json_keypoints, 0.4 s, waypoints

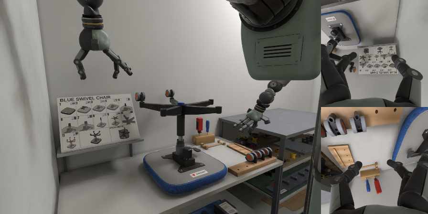R 230 -499 226, 40 5 -92, 37 91 21, 60, tips 0 -40 145, 23 103 129, 0 38 146, -23 102 129. L 536 323 581, 28 -23 -93, 60 80 -2, 86, tips 0 52 145, 23 -103 129, 0 -51 147, -23 -103 129. Base. Camera -4 666 568, 61 -77 -17, -78 -62 -2
{"right": {"points": [182.3, -505.5, 336.2, 215.3, -535.5, 217.7, 244.8, -462.8, 234.8], "thumb": [0.0, -39.8, 145.2], "index": [23.0, 102.6, 129.2], "middle": [0.0, 38.2, 146.5], "ring": [-23.0, 102.5, 129.3]}, "left": {"points": [502.3, 351.2, 692.5, 568.1, 365.5, 580.0, 504.3, 281.1, 581.6], "thumb": [0.0, 52.3, 145.0], "index": [23.0, -102.6, 128.8], "middle": [0.0, -51.2, 146.7], "ring": [-23.0, -102.8, 129.1]}, "base": [0.0, 0.0, 0.000]}

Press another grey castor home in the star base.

{"right": {"points": [132.5, -473.7, 226.6, 156.8, -528.3, 115.1, 189.4, -454.8, 115.2], "thumb": [0.0, -40.0, 144.8], "index": [23.0, 102.2, 129.6], "middle": [0.0, 38.9, 146.5], "ring": [-23.0, 101.7, 130.1]}, "left": {"points": [503.0, 351.0, 692.3, 568.6, 365.1, 579.8, 505.1, 281.3, 581.4], "thumb": [0.0, 51.9, 145.0], "index": [23.0, -102.7, 128.7], "middle": [0.0, -51.3, 147.1], "ring": [-23.0, -102.8, 129.2]}, "base": [0.0, 0.1, 0.001]}
